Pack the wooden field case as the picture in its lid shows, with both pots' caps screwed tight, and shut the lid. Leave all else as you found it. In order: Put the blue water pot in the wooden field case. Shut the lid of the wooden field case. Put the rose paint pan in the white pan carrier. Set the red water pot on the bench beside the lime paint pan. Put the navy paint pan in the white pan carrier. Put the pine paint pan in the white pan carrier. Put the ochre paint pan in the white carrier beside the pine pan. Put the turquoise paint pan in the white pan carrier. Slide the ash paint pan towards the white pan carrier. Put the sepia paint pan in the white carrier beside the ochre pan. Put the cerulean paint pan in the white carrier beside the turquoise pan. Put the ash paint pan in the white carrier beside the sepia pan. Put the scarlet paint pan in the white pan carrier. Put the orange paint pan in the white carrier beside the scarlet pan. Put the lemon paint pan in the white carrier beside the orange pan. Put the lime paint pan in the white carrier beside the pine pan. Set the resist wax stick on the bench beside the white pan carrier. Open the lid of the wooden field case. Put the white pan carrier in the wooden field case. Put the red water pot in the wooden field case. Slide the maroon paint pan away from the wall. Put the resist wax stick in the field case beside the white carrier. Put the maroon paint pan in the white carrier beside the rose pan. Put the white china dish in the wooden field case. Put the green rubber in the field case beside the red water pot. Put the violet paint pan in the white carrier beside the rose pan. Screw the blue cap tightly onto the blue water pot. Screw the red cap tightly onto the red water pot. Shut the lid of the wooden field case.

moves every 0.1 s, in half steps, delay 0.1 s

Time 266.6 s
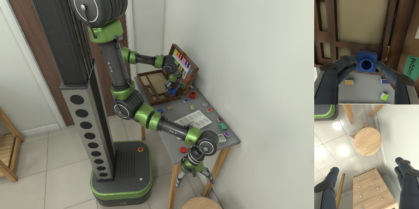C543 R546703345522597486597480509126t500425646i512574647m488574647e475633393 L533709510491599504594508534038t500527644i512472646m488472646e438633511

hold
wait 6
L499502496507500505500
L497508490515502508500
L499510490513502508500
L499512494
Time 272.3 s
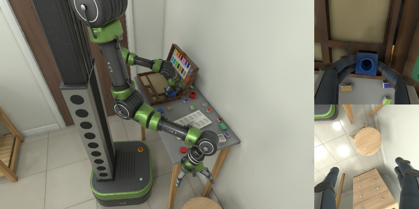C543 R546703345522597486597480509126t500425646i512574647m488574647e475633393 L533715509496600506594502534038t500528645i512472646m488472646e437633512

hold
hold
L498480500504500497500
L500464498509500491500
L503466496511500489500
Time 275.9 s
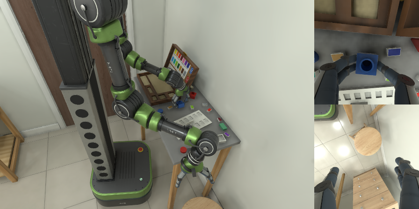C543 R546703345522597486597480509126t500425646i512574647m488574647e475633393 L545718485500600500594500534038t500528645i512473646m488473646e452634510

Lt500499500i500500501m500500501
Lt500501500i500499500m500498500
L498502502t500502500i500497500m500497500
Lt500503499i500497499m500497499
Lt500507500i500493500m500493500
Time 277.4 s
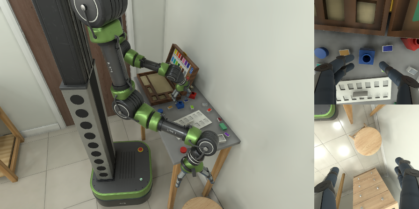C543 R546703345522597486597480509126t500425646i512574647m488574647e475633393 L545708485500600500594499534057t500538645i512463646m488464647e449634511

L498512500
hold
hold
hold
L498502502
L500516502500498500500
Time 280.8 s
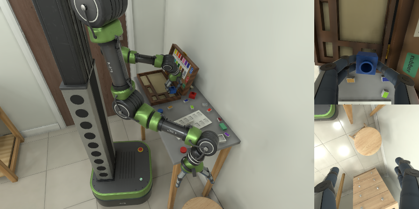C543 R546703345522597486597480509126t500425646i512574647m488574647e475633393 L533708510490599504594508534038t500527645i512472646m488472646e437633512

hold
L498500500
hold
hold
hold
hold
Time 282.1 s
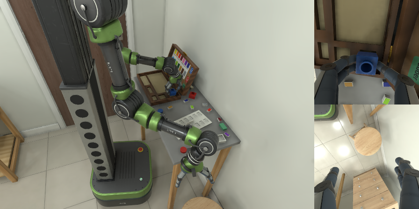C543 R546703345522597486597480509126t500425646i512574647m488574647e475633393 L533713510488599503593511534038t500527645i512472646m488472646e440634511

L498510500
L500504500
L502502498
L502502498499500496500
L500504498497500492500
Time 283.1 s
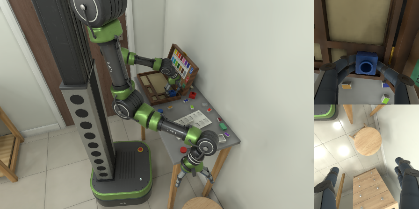C543 R546703345522597486597480509126t500425646i512574647m488574647e475633393 L533715510497600499594503534038t500527644i512472647m488472646e436633511

L496510499t500487497i500513497m500513497
Lt500496499i500505499m500504499
Lt500501500i500499500m500499500
Lt500502500i500498500m500498500
Lt500504500i500497500m500497500
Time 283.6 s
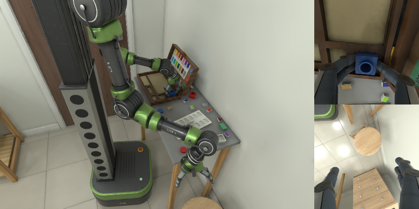C543 R546703345522597486597480509126t500425646i512574647m488574647e475633393 L533715510498600498594502534040t500527644i512470646m488470646e435633511

Li500497500m500497500
Lt500504501i500497501
Lt500505501i500497501m500497500
Lt500506501i500497501
Lt500507502i500496502m500497501
hold
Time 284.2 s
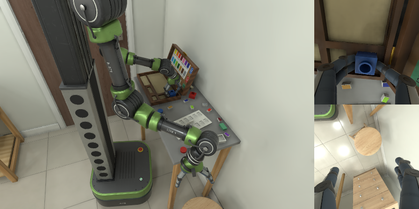C543 R546703345522597486597480509126t500425646i512574647m488574647e475633393 L533715510498600498594502534043t500528643i512469646m488467646e435633511

Lt500508502i500495502
hold
Lt500509501i500494501
Lt500509502i500493501
L498506500t500511502i500492501m500498500
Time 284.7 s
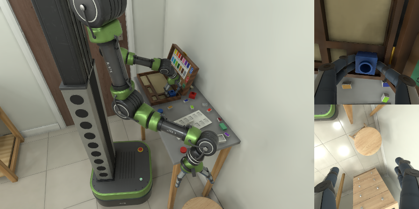C543 R546703345522597486597479509126t500425646i512574647m488574647e475633393 L533715510498600498594502534044t500529644i512469646m488466647e435633511

L498500500t500512502i500492501
L500496500i500493501m500499500
L502494502t500511501m500501500
L504492503t500510501i500502500
L504490503i500504499
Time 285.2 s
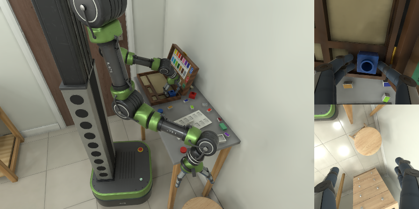C543 R546703345522597486597480509126t500425646i512574647m488574647e475633393 L532715510498600498594503534053t500533645i512461648m488465647e435633511

L504490503500500500500t500509500i500505499
hold
hold
Lt500506500
hold
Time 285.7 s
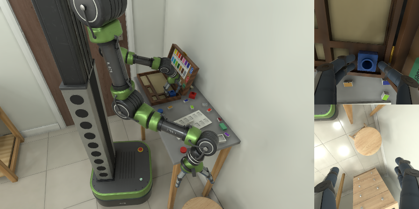C543 R546703345522597486597480509126t500425646i512574647m488574647e475633393 L532713510497600498594503534053t500535644i512466647m488466647e435633511

Lt500504500
L500496500
L500472500t500504501
L500446502500496500500t500503501
L498430516500474500500t500500501
L496430530502450500500t500497500
L497432540502432500500t500496500
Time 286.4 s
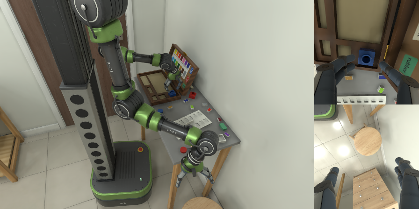C543 R546703345522597486597480509126t500425646i512574647m488574647e475633393 L533703512498600498589503545055t500537645i512466647m488466647e433632511

L500432546504424501500
L505430551504420501500t500499500
L509426556504420501500t500504500i500496500m500496500
L514418560504420499500
L516412565502422498500
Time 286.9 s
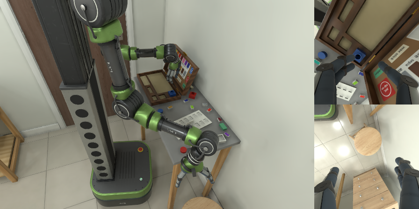C543 R546703345522597486597480509126t500425646i512574647m488574647e475633393 L534688523499600499551501586057t500538645i512463647m488463647e439633510

L523402570502422498500
L530396575503426494500
L540392580503434490500
L546394581506444487500
L550394579506456485500
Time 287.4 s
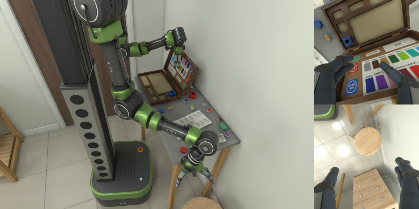C543 R546703345522597486597480509126t500425646i512574647m488574647e475633393 L541667538505600501501499600060t500539645i512462647m488462647e455634510

L554398578506466487500
L559406574500478500500
L558424568494486515500
L540468546493492519500
L521512523494496515500
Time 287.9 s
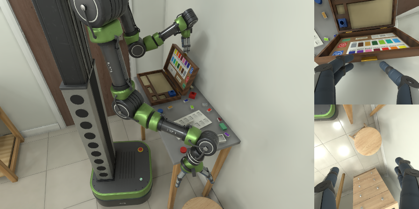C543 R546703345522597486597480509126t500425646i512574647m488574647e475633393 L553650553504600501484499599060t500539645i512462647m488462647e478631516

L503530506
L498524502
hold
hold
hold
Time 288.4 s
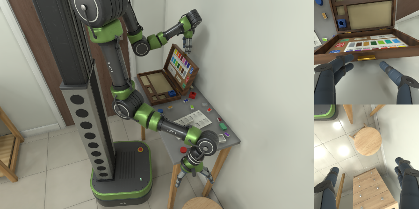C543 R546703345522597486597480509126t500425646i512574647m488574647e475633393 L554654554500600500483500599060t500539645i512462647m488462647e479631516

hold
hold
hold
L492512499
L490526499
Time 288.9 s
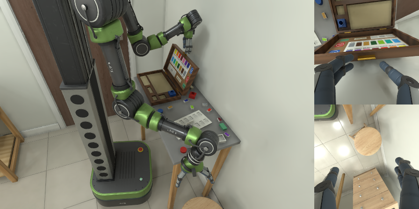C543 R546703345522597486597480509126t500425646i512574647m488574647e475633393 L554654554500600500484500599060t500539645i512462647m488462647e479631516

L488534498
L490532499
L492524499
L494514499
L496506499
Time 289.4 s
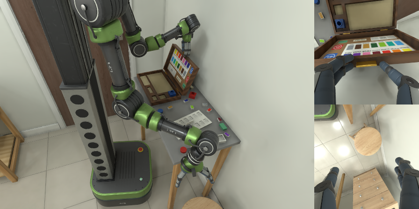C543 R546703345522597486597480509126t500425646i512574647m488574647e475633393 L552660554500600500484500599060t500539645i512462647m488462647e475632516

hold
hold
Lt500492500i500508500m500508500
Lt500498500i500501500m500501500
Lt500493499i500505499m500506499
Lt500487497i500510498m500511498
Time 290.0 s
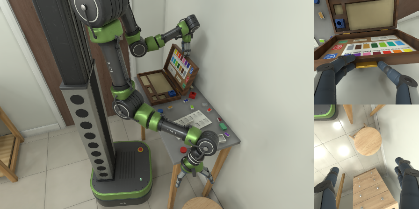C543 R546703345522597486597480509126t500425646i512574647m488574647e475633393 L552661553500600500483500599052t500534645i512466646m488465646e475632515

Lt500483496i500514498m500514498
hold
Lt500485497i500508499m500514498
Lt500485497m500516498
Lm500516497
Lt500484496
hold
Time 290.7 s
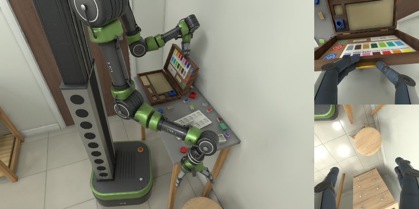C543 R546703345522597486597480509126t500425646i512574647m488574647e475633393 L552661554500600500484500599040t500530645i512476645m488469646e475632516

hold
L489496494502500498500
L475492491503500494500
L454486482505500491500
L437482475506500489500
L415482469506500485500i500502500
L402486463506500483500
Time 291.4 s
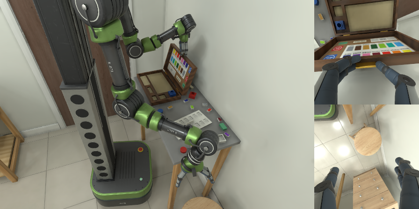C543 R546703345522597486597480509126t500425646i512574647m488574647e475633393 L545658551506600502484499599038t500529645i512479645m488469646e464634512

L392492459509500479500t500485496i500503499m500515497
L388500459509500479500
L386510459506500483500
L388518459506502487500
L390528459503502490500
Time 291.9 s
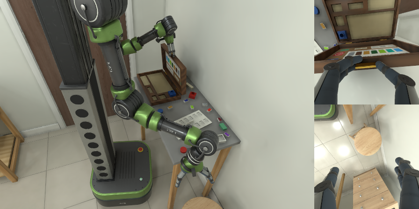C543 R546703345522597486597480509126t500425646i512574647m488574647e475633393 L523658543520598507483496598037t500529645i512482644m488469646e432632506

L394536460
L398546462500500498500
L402554463
L408564466
L411570468502500500500
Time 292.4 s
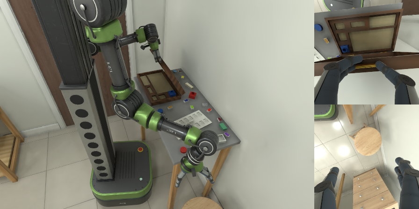C543 R546703345522597486597480509126t500425646i512574647m488574647e475633393 L502666535524597509483495598036t500529645i512482644m488469646e404621506

L419578471502500498500
L425584472
L433590475
L440596478
L448600481
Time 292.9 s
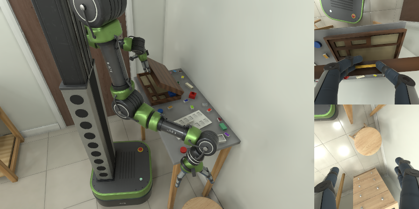C543 R546703345522597486597480509126t500425646i512574647m488574647e475633393 L486684530525596510483495598036t500529645i512482644m488468647e391611520

L456602484500502498500
L465596487
L475588491
L483572494500500500500t500487497i500499500
L489556494
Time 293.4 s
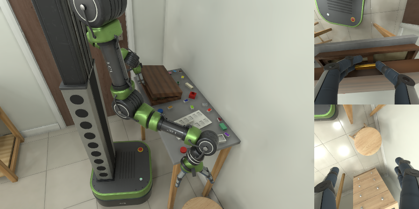C543 R546703345522597486597480509126t500425646i512574647m488574647e475633393 L478704527526596510483495598036t500528645i512482644m488468647e397612535

L493538495
L494526497
L496516497
L498512498
hold
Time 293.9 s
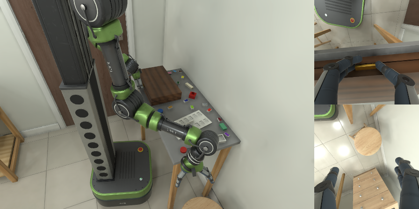C543 R546703345522597486597480509126t500425646i512574647m488574647e475633393 L477712526526596510483495598037t500528645i512482644m488468647e400613537

Lt500491498m500512497
Lt500497499m500504499
Lt500501500i500499500m500499500
Lt500502500i500498500m500498500
L498500500t500502500i500496500m500496500
Lt500503500i500495500m500495500
Lt500508500i500486502m500494500
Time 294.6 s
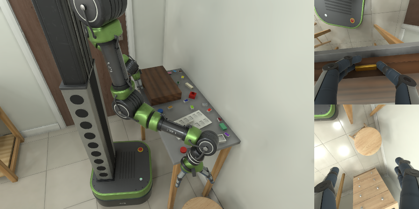C543 R546703345522597486597480509126t500425646i512574647m488574647e475633393 L477712526526596510483495598043t500532645i512479644m488465647e401614537

Li500486502m500498500
Lt500504501i500489502
Li500494501
hold
hold
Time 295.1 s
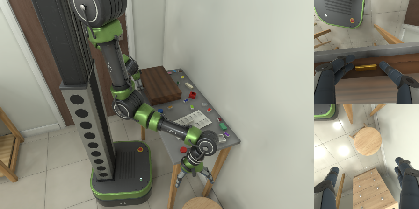C543 R546703345522597486597480509126t500425646i512574647m488574647e475633393 L476712526526596510483495598059t500539646i512464646m488462647e401614537

L498472500i500499500
L502444500
L515422506500498500500
L537418513498496500500
L566434523498494498500
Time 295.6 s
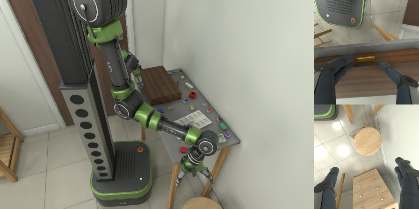C543 R546703345522597486597480509126t500425646i512574647m488574647e475633393 L479702527525596509483495598059t500538646i512463646m488462647e395611532

L587456530498494498500t500499500i500501500m500501500
L606472538498492498500t500491500i500509500m500509500
L619476546498490500500t500488500i500512500m500512500
L626478551498490500500t500493500m500512500
L628476551498490500500t500495498i500504499m500504499
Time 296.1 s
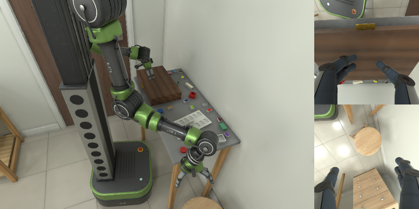C543 R546703345522597486597480509126t500425646i512574647m488574647e475633393 L501694534525596509477497597039t500529646i512473647m488472647e407622506

L627476549498490500500t500497500i500503500m500503500
L627476547498490500500t500494498i500503499m500503499
L625476545498490500500t500489497i500507498m500508498
L625476545498490500500t500498500i500502500m500502500
L612478541498490500500t500504502i500498501m500499501
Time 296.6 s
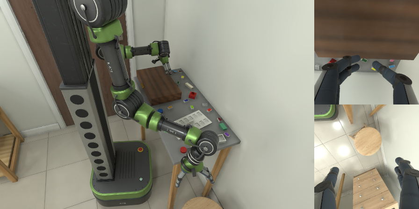C543 R546703345522597486597480509126t500425646i512574647m488574647e475633393 L528690544524597509470499595024t500520643i512479645m488479645e435633506

L592480534498492500500t500506502
L561486524m500498501
L535492513
L513496506500498498500m500499500
hold
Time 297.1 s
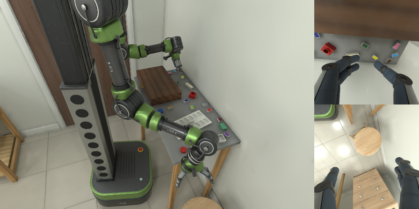C543 R546703345522597486597480509126t500425646i512574647m488574647e475633393 L542687549524597509466500594033t500525645i512476646m488476647e450634509

hold
hold
hold
L493510523499506506500t500499500m500501500
L486522547496512512500i500501500
L478536576494520517500
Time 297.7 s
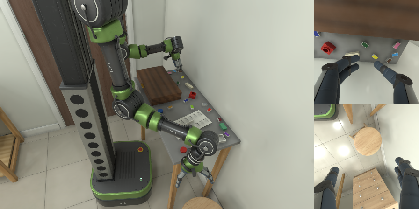C543 R546703345522597486597480509126t500425646i512574647m488574647e475633393 L542688551523597509467499594032t500525645i512476646m488476647e451634509

L469548595493526521500
L467554609491530523500
L465558610491530523500t500501500
L468562605491528521500
L470568593491524519500
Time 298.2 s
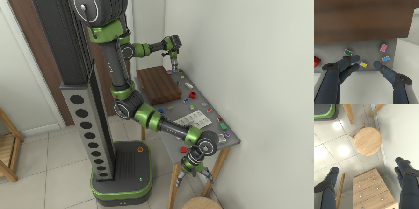C543 R546703345522597486597480509126t500425646i512574647m488574647e475633393 L535699571508600499486503599031t500525645i512476646m488476647e459634513

L479564566494518513500
L487554537
L494536513
L496520503
hold
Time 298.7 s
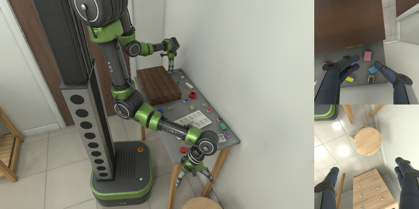C543 R546703345522597486597480509126t500425646i512574647m488574647e475633393 L532711582500600494496506600032t500525645i512476646m488476647e465633518

hold
hold
hold
L498516498
L498532498
L498546498
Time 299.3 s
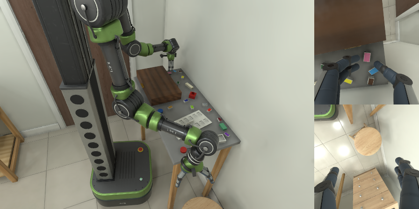C543 R546703345522597486597480509126t500425646i512574647m488574647e475633393 L532712582500600495495505600032t500525645i512476646m488476647e465633518

L500546500t500496500i500503500m500504500
L498536500t500488500i500511500m500511500
L498522500t500497500i500502500m500502500
Lt500498500i500501500m500502500
Lt500495500i500505500m500505500
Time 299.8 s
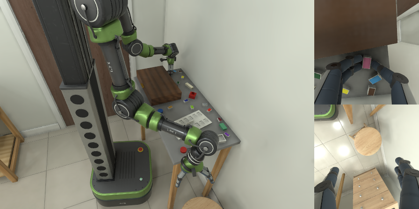C543 R546703345522597486597480509126t500425646i512574647m488574647e475633393 L532720582500600495496505600019t500518645i512482646m488482647e467633520

Lt500496500i500504500m500505500
L498502500t500496500i500505500m500505500
Lt500497499i500501499m500502499
Lt500494498i500504499m500505498
Lt500491496i500506497m500507497
hold
Lt500491497i500507498m500508498
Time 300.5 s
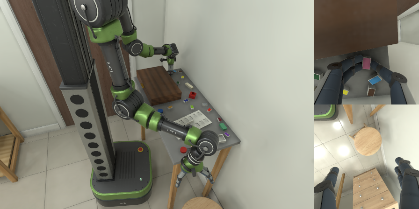C543 R546703345522597486597480509126t500425646i512574647m488574647e475633393 L532720582500600495496505600014t500516645i512484646m488485647e467633520

Lm500508497
L498484498
L498458498
L502426486500504500500
L503402464500508500500
L507402432500514500500
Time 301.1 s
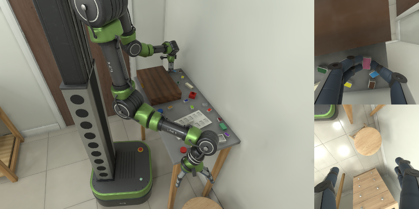C543 R546703345522597486597480509126t500425646i512574647m488574647e475633393 L532711580500600495497505600014t500516645i512484647m488485647e464634517

L511416401500520500500
L516442379500526500500
L518466365500528500500
L518482361498530500500
L517494359498530500500
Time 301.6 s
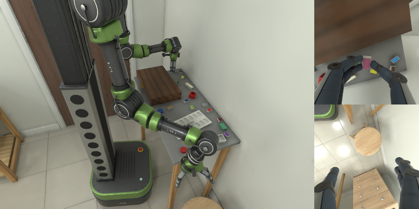C543 R546703345522597486597480509126t500425646i512574647m488574647e475633393 L536698556500600496515504599014t500516645i512484647m488485647e453634510

L517498359498530500500
L519500357498528500500
L519500357498530500500
L519500357498530500500
L519500359498530500500
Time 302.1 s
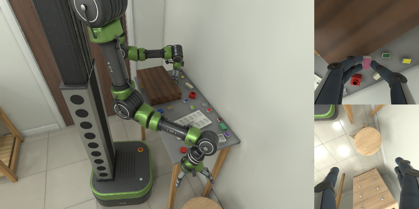C543 R546703345522597486597480509126t500425646i512574647m488574647e475633393 L540698526499600497536504593014t500516645i512484647m488485647e449634510

L519500359498528500500
L519500357498530500500
L519500357498530500500
L519500357498530502500
L519500357498530502500
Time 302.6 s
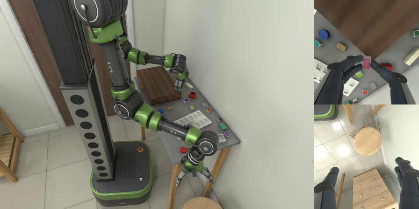C543 R546703345522597486597480509126t500425646i512574647m488574647e475633393 L545698496498600497555503583014t500516645i512484647m488485647e454634509

L519500357498528502500
L519500357498528500500
L519500359498530500500
L519500359498530500500
L519504359498530500500
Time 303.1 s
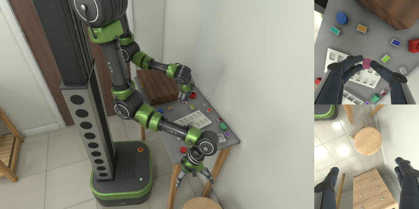C543 R546703345522597486597480509126t500425646i512574647m488574647e475633393 L549698466496600498572504570014t500516645i512484647m488485647e466633501

L519510359498528500500
L518524365496528499500
L517542375496526501500
L511556401498520502500
L506562438498514500500
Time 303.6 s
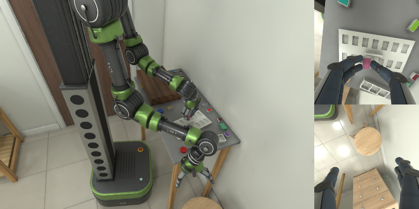C543 R546703345522597486597480509126t500425646i512574647m488574647e475633393 L553705438495600498584505554014t500516645i512484647m488485647e479628486

L502552472
L499534492
L498516500
L498506502
hold
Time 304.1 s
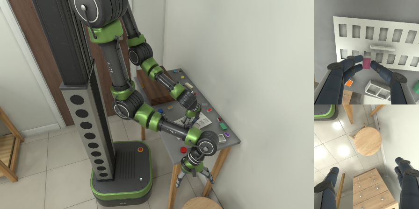C543 R546703345522597486597480509126t500425646i512574647m488574647e475633393 L553712434496600497585505552014t500516645i512484647m488485647e482626482

hold
hold
hold
hold
hold
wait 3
